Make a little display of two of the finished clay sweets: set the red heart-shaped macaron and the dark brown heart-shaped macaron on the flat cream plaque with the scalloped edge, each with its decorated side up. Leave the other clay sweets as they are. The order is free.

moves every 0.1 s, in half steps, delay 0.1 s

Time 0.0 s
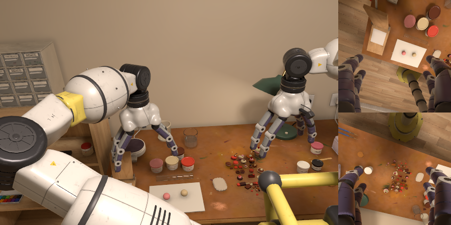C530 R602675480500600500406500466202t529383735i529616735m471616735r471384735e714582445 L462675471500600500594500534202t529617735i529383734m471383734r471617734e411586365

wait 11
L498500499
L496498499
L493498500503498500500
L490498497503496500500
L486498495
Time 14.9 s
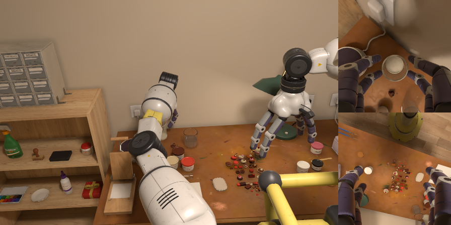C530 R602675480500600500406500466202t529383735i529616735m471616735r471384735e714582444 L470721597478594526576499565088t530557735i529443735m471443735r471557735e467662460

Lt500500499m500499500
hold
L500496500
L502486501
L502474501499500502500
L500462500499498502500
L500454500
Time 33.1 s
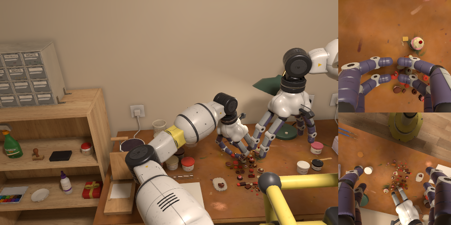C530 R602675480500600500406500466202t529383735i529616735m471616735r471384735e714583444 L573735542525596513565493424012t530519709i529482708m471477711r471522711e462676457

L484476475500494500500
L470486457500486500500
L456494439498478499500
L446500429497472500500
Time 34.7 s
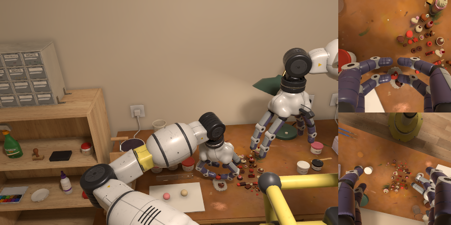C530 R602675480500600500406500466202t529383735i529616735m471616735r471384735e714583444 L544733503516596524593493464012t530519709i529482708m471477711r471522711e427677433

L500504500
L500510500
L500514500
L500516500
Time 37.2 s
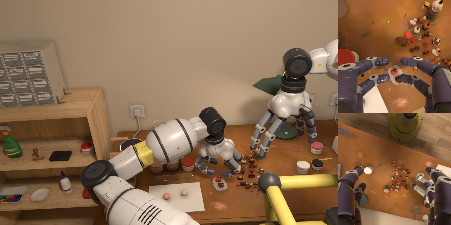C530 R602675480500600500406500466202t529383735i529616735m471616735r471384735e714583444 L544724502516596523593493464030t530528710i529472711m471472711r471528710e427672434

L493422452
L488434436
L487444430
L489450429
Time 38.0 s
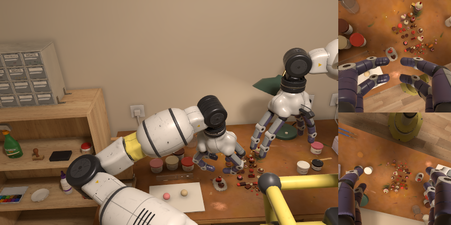C530 R602675480500600500406500466202t529383735i529616735m471616735r471384735e714583444 L540702479516596525593494464030t530528710i529472711m471472711r471528710e420661428

hold
hold
hold
hold
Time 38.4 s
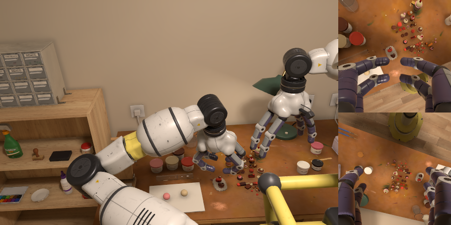C530 R602675480500600500406500466202t529383735i529616735m471616735r471384735e714583444 L540702479516596523593493464030t530528710i529472711m471472711r471528710e420661428

hold
hold
hold
hold
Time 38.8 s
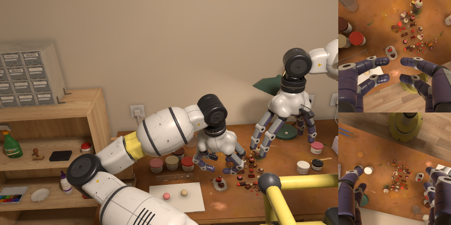C530 R602675480500600500406500466202t529383735i529616735m471616735r471384735e714583444 L540702479515596523593493464030t530528710i529472711m471472711r471528710e420661428

hold
hold
hold
hold
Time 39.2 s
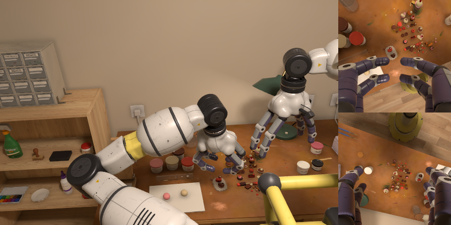C530 R602675480500600500406500466202t529383735i529616735m471616735r471384735e714583444 L540702479515596523593493464030t530528710i529472711m471472711r471528710e420661428

done
